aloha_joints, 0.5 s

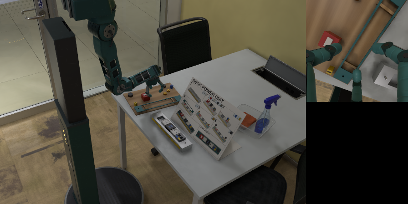R joints -12 3 90 44 -72 93, 442 161 121, 23 10 -97, -2 -99 -11, 61, tips 0 -39 152, 34 19 152, -33 19 152. Torso joints 824. Base. Camera -359 -1269 1323, 38 69 -62, 88 -47 2
[-0.216, 0.052, 1.567, 0.762, -1.265, 1.631, 0.41, 0.000, -0.039, 0.152, 0.034, 0.019, 0.152, -0.033, 0.019, 0.152, 0.824, 0.000, 0.000, 0.000]

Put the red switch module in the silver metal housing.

[-0.454, 0.231, 1.286, 0.657, -1.182, 1.932, 0.41, 0.000, -0.039, 0.152, 0.033, 0.020, 0.152, -0.034, 0.019, 0.152, 0.824, 0.000, 0.000, 0.000]
